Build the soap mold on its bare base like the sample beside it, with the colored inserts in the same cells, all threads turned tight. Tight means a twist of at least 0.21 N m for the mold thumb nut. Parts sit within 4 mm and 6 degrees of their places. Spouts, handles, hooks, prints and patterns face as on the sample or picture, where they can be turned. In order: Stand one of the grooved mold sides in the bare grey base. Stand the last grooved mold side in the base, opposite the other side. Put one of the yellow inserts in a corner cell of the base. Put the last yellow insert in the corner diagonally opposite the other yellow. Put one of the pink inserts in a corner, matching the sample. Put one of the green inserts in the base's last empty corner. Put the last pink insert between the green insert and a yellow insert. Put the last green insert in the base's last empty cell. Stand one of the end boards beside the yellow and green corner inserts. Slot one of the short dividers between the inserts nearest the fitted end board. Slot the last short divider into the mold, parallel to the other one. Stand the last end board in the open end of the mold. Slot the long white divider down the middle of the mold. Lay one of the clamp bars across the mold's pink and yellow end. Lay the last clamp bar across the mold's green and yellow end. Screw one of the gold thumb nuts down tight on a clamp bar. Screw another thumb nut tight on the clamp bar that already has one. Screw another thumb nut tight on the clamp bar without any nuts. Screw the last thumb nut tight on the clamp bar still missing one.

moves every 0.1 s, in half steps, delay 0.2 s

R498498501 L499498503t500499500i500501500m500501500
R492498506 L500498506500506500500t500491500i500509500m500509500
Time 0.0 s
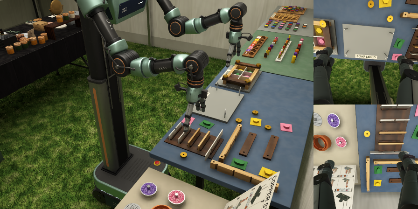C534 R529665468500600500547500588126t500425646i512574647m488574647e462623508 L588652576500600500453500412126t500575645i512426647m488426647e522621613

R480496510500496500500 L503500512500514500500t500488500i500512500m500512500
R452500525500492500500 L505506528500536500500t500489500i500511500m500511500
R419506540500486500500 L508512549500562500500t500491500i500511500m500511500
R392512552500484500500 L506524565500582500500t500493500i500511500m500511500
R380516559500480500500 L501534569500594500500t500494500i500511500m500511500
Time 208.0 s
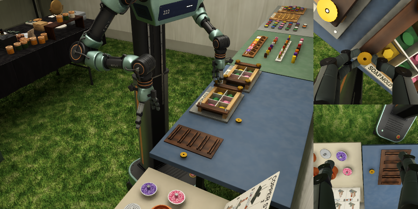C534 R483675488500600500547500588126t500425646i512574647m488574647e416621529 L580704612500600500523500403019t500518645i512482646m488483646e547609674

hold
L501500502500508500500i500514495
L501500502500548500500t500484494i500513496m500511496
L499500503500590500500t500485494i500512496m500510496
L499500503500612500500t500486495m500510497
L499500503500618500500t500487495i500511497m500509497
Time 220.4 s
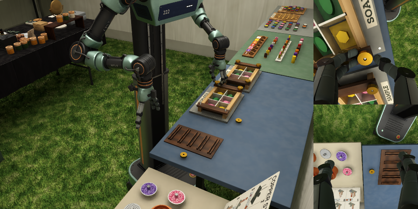C534 R483675488500600500547500588126t500425646i512574647m488574647e416621529 L580705612500600500431500573032t500524645i512476647m488476647e546609674

L499500498500382500500
L499500498500382500500
L499498498500382500500
L500498500500384500500
L502498499500386500500
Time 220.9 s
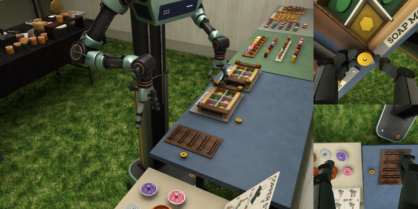C534 R483675488500600500547500588126t500425646i512574647m488574647e416621529 L579705612500600500403500476032t500524645i512476647m488476647e545610673

L502500499500384500500
L502500499500382500500t500498501i500503500m500503500
L502500499500384500500t500496501i500506500m500506500
L502498499500384500500t500496500
L501498502500414500500t500498500i500501500m500501500
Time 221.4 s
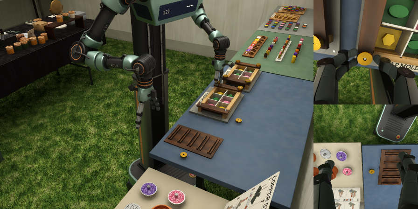C534 R483675488500600500547500588126t500425646i512574647m488574647e416621529 L580705611500600500472500404030t500524646i512477647m488477647e546610673

L500498500500458500500t500493497i500505498m500505498
L500500500500518500500t500489496i500508497m500508497
L500500500500576500500t500490496
L498498501500608500500t500489496i500509497m500507497
L498498501500616500500m500508497
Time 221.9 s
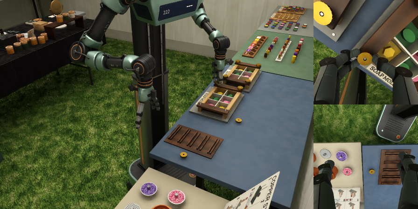C534 R483675488500600500547500588126t500425646i512574647m488574647e416621529 L580705611500600500507500400021t500519645i512481646m488482646e546610673

L498498501500616500500t500488496i500510497
L499498503500618500500m500508498
L499498503500618500500
L499498503500620500500
L499498503500616500500t500486495i500511497m500509497
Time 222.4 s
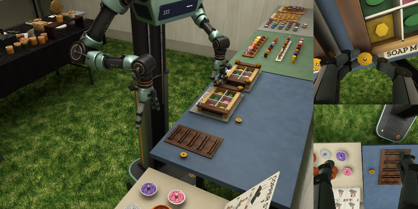C534 R483675488500600500547500588126t500425646i512574647m488574647e416621529 L580705612500600500417500445020t500519645i512482646m488483646e545610673

L501498502500618500500t500487495
L501500502500618500500
L501500502500616500500t500488495i500510496
L501498502500618500500
L503498501500618500500t500488496
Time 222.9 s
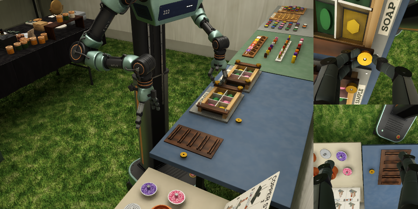C534 R483675488500600500547500588126t500425646i512574647m488574647e416621529 L579705612500600500416500554020t500519645i512482646m488482646e545610673

L503500501500618500500i500510497
L503498501500616500500
L503498501500618500500
L503500501500618500500
L502500499500616500500t500489496i500509497m500508498
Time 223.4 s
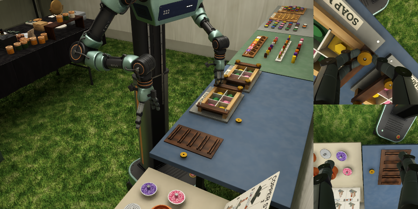C534 R483675488500600500547500588126t500425646i512574647m488574647e416621529 L580705612500600500497500600020t500519645i512481646m488482646e546609674

L502498499500618500500
L502498499500618500500t500490496
L502500499500616500500m500508497
L501500497500618500500
L501500497500618500500t500491496i500508497m500507497
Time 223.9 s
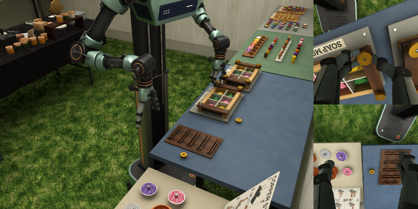C534 R483675488500600500547500588126t500425646i512574647m488574647e416621529 L580705612500600499585500552020t500519645i512481646m488482646e547609674

L499500498500616500500
L499498498500618500500t500495499i500504499m500504499
L499498498500616500500t500499500i500500501m500500501
L499500498500598500500t500501500i500498500m500498500
L500500500500552500500t500502500i500497500m500497500
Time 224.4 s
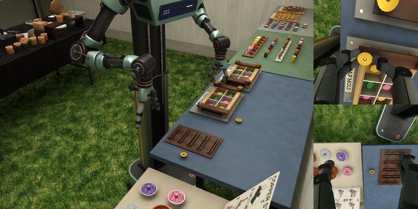C534 R483675488500600500547500588126t500425646i512574647m488574647e416621529 L580705612499600500587500451021t500519645i512481646m488482646e547610674

L501500502500516500500t500504500i500497500m500496500
Li500497500m500497500
Lm500498500
L500500500500478500500
L500498500500436500500
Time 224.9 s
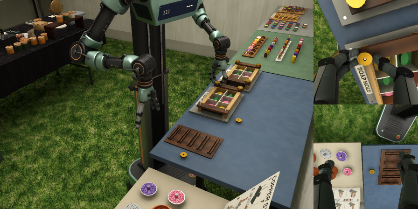C534 R483675488500600500547500588126t500425646i512574647m488574647e416621529 L580705612499600500566500425029t500523645i512477647m488478647e547610673

L501498502500400500500
L501500502500386500500m500499500
L501500502500384500500t500501500
L499500503500384500500
L499498503500384500500
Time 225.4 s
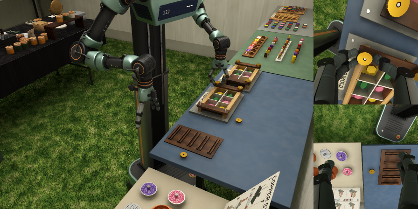C534 R483675488500600500547500588126t500425646i512574647m488574647e416621529 L580705612500600499600500498030t500524645i512477647m488477647e547610674

L498498501500382500500
L500498500500382500500
L500500500500384500500
L498500501500384500500
L498500501500384500500
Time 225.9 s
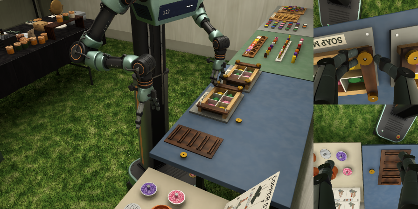C534 R483675488500600500547500588126t500425646i512574647m488574647e416621529 L580705612500600499560500580031t500525645i512477647m488477647e547609674

L498498501500384500500
L500498500500382500500
L498500501500382500500
L499500498500384500500
L499500498498384501500
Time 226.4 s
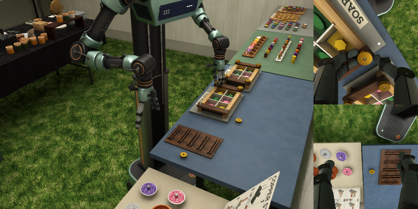C534 R483675488500600500547500588126t500425646i512574647m488574647e416621529 L580705612501600500459500591031t500525645i512477647m488477647e546609674

L499500498498384501500
L498500501500386500500
L499498498500384500500
L501498497500382500500
L502500499500384500500
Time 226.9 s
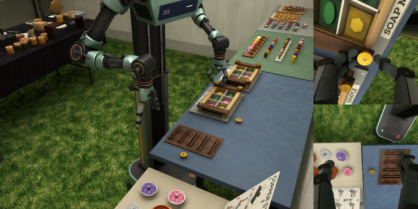C534 R483675488500600500547500588126t500425646i512574647m488574647e416621529 L579705612500600500400500499031t500525645i512477647m488477647e545610673

L502500499500382500500
L502500499500382500500
L502498499500384500500
L500498500500384500500t500495500i500505500m500505500
L502500499500384500500
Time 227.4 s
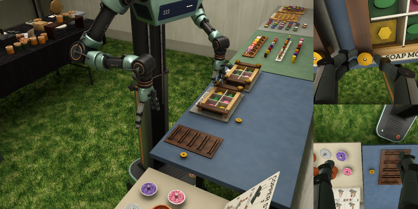C534 R483675488500600500547500588126t500425646i512574647m488574647e416621529 L580705611500600500442500418031t500525645i512477647m488477647e545610673

L503500501500394500500i500505500m500505500
L503500501500432500500t500499500i500501500m500501500
L500500500500478500500t500494497i500505498m500505498
L497500499500542500500t500487495i500510497m500510497
L498498501500592500500t500484494i500512496m500512496
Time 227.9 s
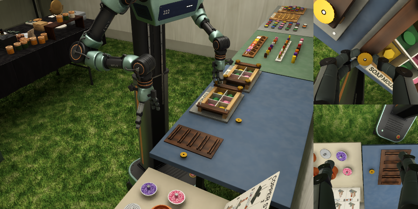C534 R483675488500600500547500588126t500425646i512574647m488574647e416621529 L580705612500600500521500402024t500521646i512480647m488480647e546610673

L498498501500616500500t500483493i500514495m500512496
L498498501500618500500
L498498501500616500500m500512496
L499498503500618500500t500485494i500512496m500511496
L499498503500618500500
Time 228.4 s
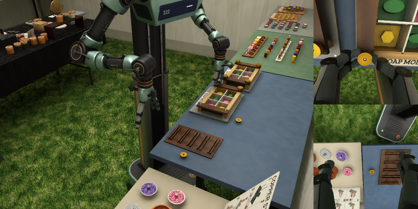C534 R483675488500600500547500588126t500425646i512574647m488574647e416621529 L580705611500600500441500419019t500519644i512482646m488482646e545610673

L499498503500616500500
L501498502500616500500i500511496
L502498504500618500500t500486495
L502498504500620500500
L501498502500618500500
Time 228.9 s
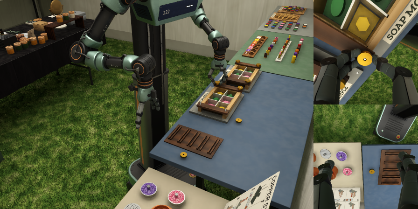C534 R483675488500600500547500588126t500425646i512574647m488574647e416621529 L579705612500600500401500512019t500519645i512482646m488483646e545610673

L503498501500618500500
L503498501500620500500m500510497
L503498501500618500500t500487495m500509497
L503498501500616500500i500510496
L503498501500618500500t500488496i500510497m500509497
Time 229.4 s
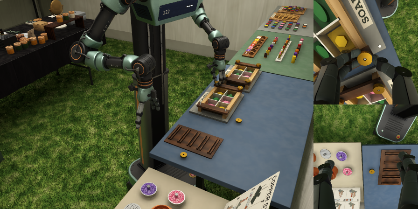C534 R483675488500600500547500588126t500425646i512574647m488574647e416621529 L580705612500600500472500596019t500519645i512482646m488482646e546609674

L502498499500616500500
L502498499500618500500
L502498499500620500500
L502498499500618500500m500508497
L502498499500618500500t500489496i500509497
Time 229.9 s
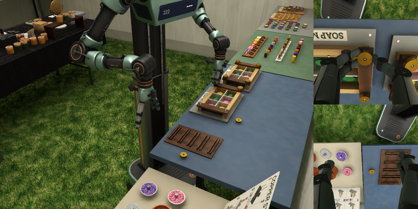C534 R483675488500600500547500588126t500425646i512574647m488574647e416621529 L580705612500600500570501571020t500519645i512482646m488482646e547609674

L501498497500620500500t500490496m500507497
L501498497499620498500t500491497i500508498m500507498
L499498498499618498500t500493497i500506498m500506498
L499498498500618500500t500497499i500502499m500502499
L499498498500614500500t500501500i500499500m500499500
